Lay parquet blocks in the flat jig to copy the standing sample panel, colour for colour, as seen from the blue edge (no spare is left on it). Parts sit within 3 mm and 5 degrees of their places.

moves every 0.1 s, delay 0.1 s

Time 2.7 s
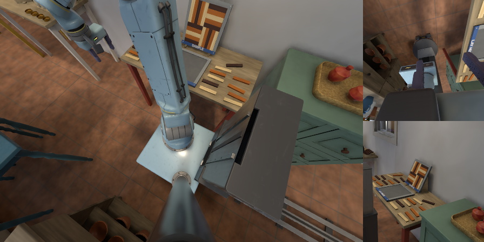C569 R417592355500600499547500588072e484512320

hold
B500500497
B500500489
B500500477
B500500465
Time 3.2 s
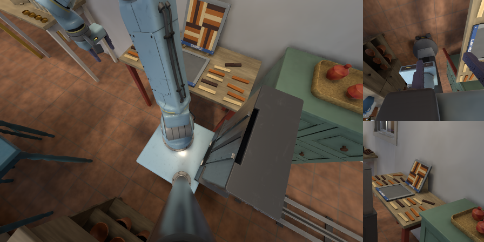C569 R417592355500600499547500588072e484512319

B500500454
B500500445
B500500437
B500500431
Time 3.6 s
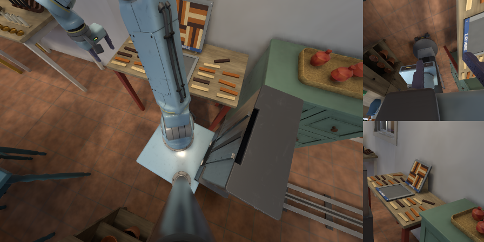C569 R417592355500600499547501588072e483512319

B500500427
B500500423
B500500421
B500500421
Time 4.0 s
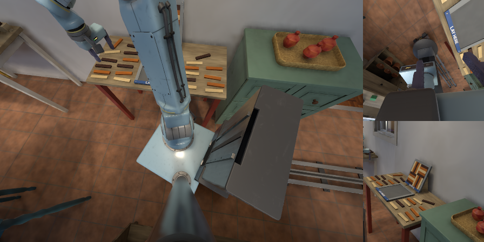C569 R417592355500600499547501588072e483512319

B500500425
B500500428
B500500434
B500500441
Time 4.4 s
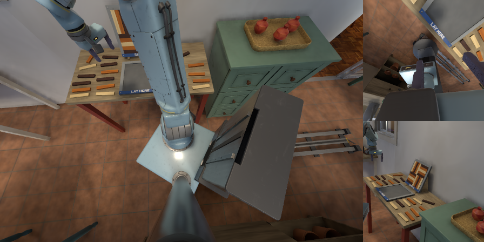C569 R417592355500600499547501588072e483512319

B500500449
B500500459
B500500469
B500500481
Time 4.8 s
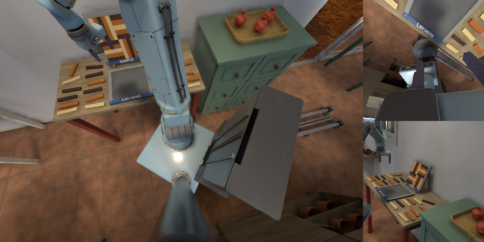C569 R417592355500600499547501588072e484512319

hold
hold
hold
R486505502500495500460 B500500499
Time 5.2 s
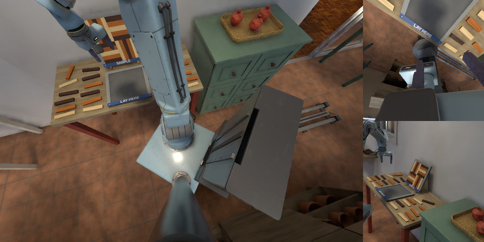C569 R417592355500600499547501588072e484512320

R471511503500491500460
R461518505500489500460
R459522505500489500500
R457526505500489500500
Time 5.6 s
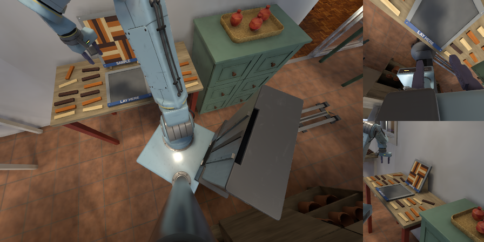C569 R404597356501600499535501594041e478517329

R457530505500489500500
R458532504500489501500
R460532504501490501500
R460534505501490500500e464533521
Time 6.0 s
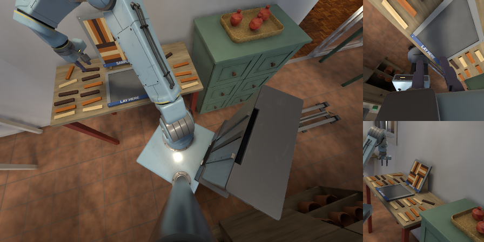C569 R386610358501600499519501598031e462528342

R461535505500489500500
R464537505500489501500
R466538504501489501500
R467540504501489500500
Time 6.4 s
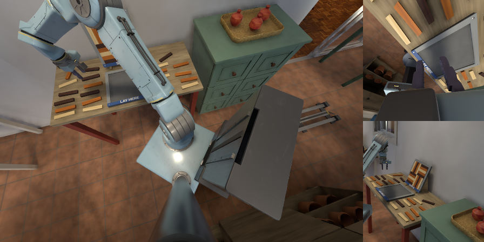C569 R370625360501600499503501600031e447542350

R469541504500489500500
R472543504500489501500
R475544504500489501500
R479544503501489500500
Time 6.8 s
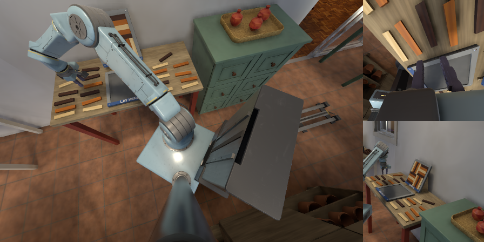C569 R357643361501600499486501599031e433558352

R485540503501490500500e483534505
R490535502500491501500
R495528502500492501500
R498517500
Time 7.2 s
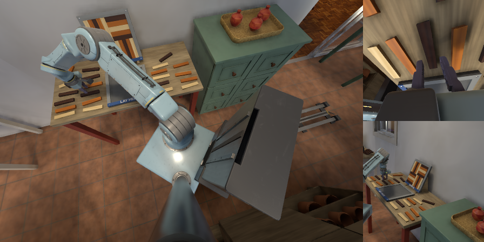C569 R351660362501600499472501596031e425574354

hold
hold
hold
R500506501
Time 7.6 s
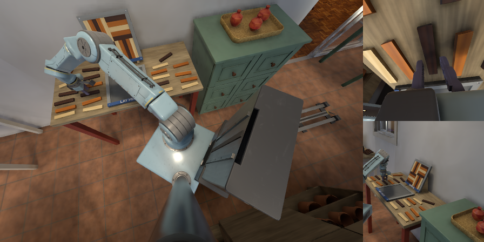C569 R351663362501600500470500595031e424576354

R500512501
R500511501
hold
hold
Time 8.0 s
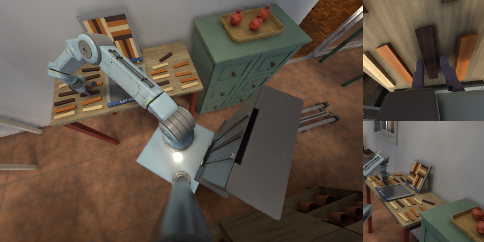C569 R351666362501600500470500595031e423578355

R500500500500499501469
hold
R500500500500500500500
hold
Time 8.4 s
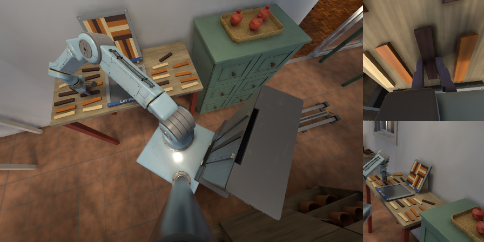C569 R351666362500600500469500595023e423578355

hold
hold
R500499500
R500491500
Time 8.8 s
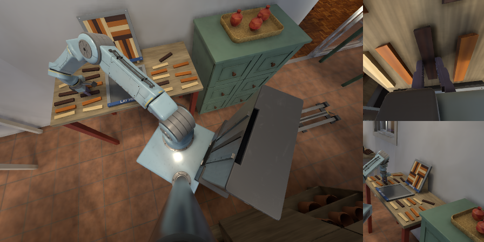C569 R351666362500600500469500595022e423578355

R500483500
R500486500
R500495500
hold
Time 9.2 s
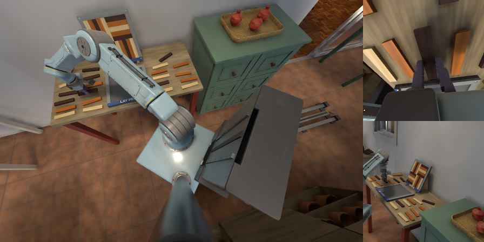C569 R351661362500600500469500595022e424575354

hold
R512489498
R525479496
R539475493499501500500
R547481491e537462509
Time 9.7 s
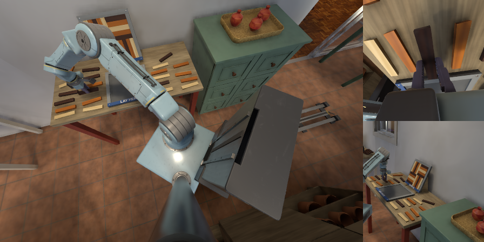C569 R356657362500600500469500595022e428569355

R553486491e540463508
R554490490500500500500e538466505
R554495490
R555499490
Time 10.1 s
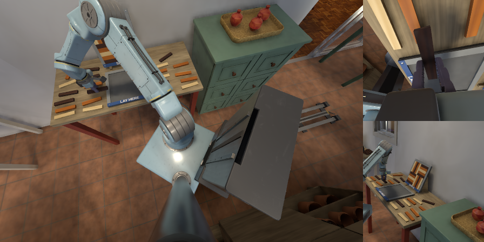C569 R377650358500600500470500596022e444553358

R552505491
R546511492500501499500
R535517494
R521520496
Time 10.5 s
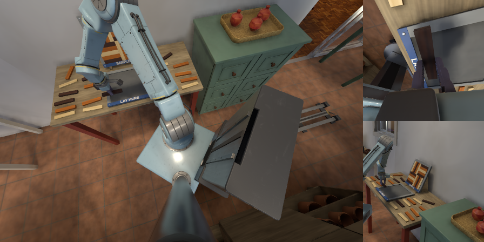C569 R400652354500600500471500596022e456543357

R510514498499500500500
hold
R500500500
hold
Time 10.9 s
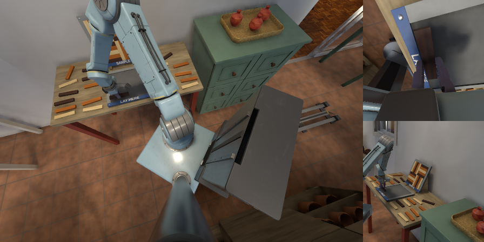C569 R405658353500600499472501596022e457544358

R500501500
R499507498e497505503
R499513497501500500500e492508503
R498513497
R499509497
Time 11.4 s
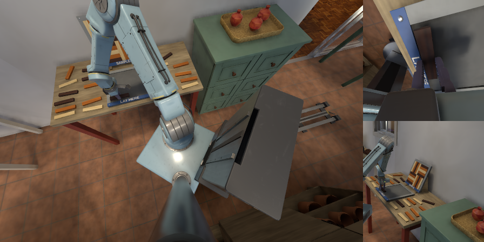C569 R405661352500600500472501596022e455546359

R498505496
R498502495
hold
R499500499500500500510
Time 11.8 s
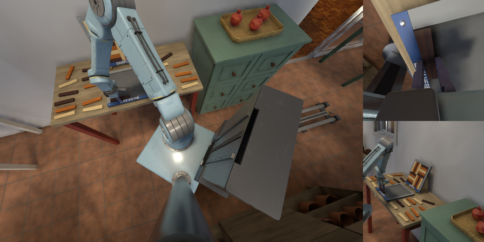C569 R404663351500600500472500596022e452547359

R500500499499500500508
hold
hold
hold
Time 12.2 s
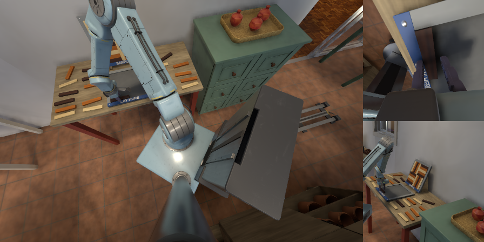C569 R404663350500600499472501596032e453547359

R500499499
R500497498
hold
hold
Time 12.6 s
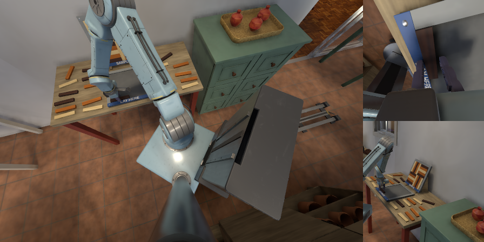C569 R404663350500600499472501596030e453547359

hold
R500493500
R498486500
R490482500500499500500
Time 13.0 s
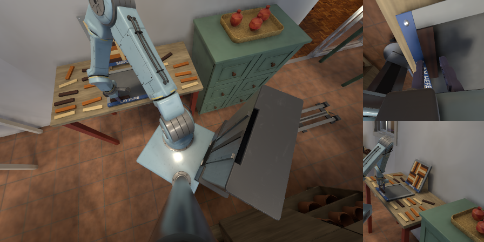C569 R404661350500600499472501596030e454546358

R479481499500498500500
R466483499500497500500
R458487498500497500500
R453493497500497500500
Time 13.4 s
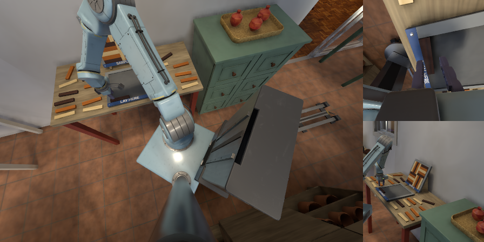C569 R396654350500600500469500595030e452544357

R452497497
R451502498500498500500e469525497
R452506498500497500500e468528496
R458511498501497500500e470529495
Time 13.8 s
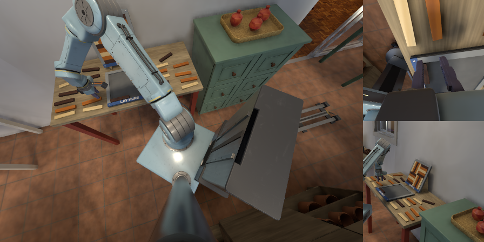C569 R375652348500600499466501594030e440553355

R463516498501497500500e471529494
R476520499500498500500
R487521500500498500500
R495514501
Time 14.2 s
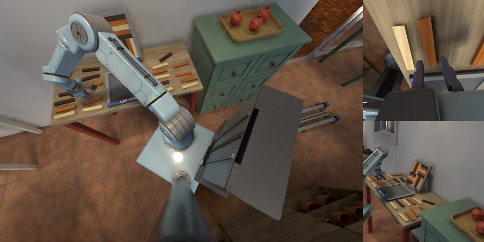C569 R360658347501600499462501592030e429565353

hold
hold
hold
R501508499
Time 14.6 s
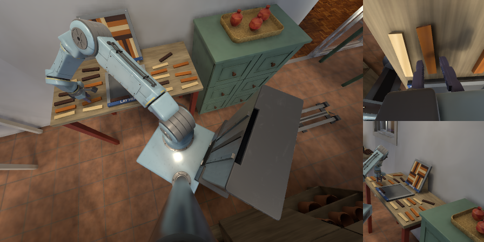C569 R358662348501600500461501592030e427567353

R501515499500500501500
R500513500
R500505500
hold
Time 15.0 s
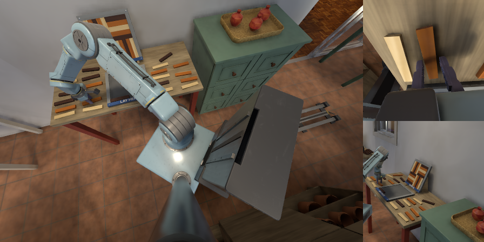C569 R359666347500600500461501592030e426570353

hold
R500500500500500500470
hold
hold
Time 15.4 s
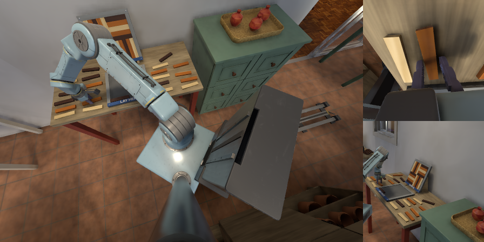C569 R359666347500600500461500592027e426570353

hold
hold
hold
R500498500
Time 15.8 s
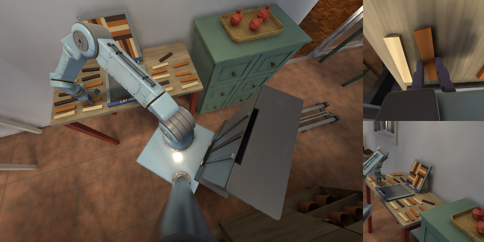C569 R359666347500600500461500592022e426570353

R500490500
R501483500
R501487500
R500495500
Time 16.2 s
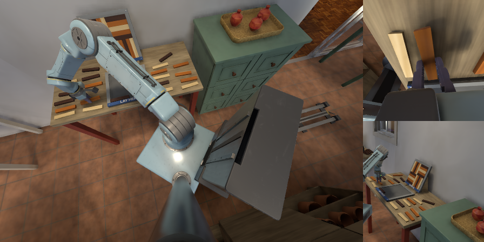C569 R359662347500600500461500592022e427567353

hold
hold
R509490502499501499500
R519480505497502499500
